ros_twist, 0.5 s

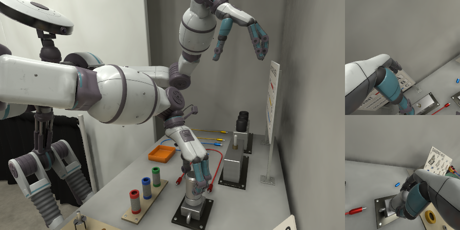R 749 -26 976, 0 0 -100, 80 -60 0, 48, tips 21 24 153, 30 92 155, 6 92 154. L 819 204 1333, 0 0 -100, -100 0 0, 119, tips 22 14 152, 30 -130 154, 6 -130 154. Base. Camera 940 -489 1334, -46 84 -29, 88 47 -4

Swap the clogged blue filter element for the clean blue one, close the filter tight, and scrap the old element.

right_twist: {linear: {x: 0.002, y: -0.001, z: 0.000}, angular: {x: 0.00, y: 0.00, z: 0.08}}
right_gripper: {position: 0.041}
right_thumb: {thumb_x: 0.001, thumb_y: 0.002, thumb_z: 0.000}
right_index: {index_x: 0.000, index_y: -0.008, index_z: -0.001}
right_middle: {middle_x: 0.001, middle_y: -0.015, middle_z: 0.000}
left_twist: {linear: {x: 0.000, y: 0.000, z: 0.000}, angular: {x: 0.00, y: 0.00, z: 0.00}}
left_gripper: {position: 0.119}
left_thumb: {thumb_x: 0.000, thumb_y: 0.000, thumb_z: 0.000}
left_index: {index_x: 0.000, index_y: 0.000, index_z: 0.000}
left_middle: {middle_x: 0.000, middle_y: 0.000, middle_z: 0.000}
cmd_vel: {linear: {x: 0.000, y: 0.000}, angular: {z: 0.000}}
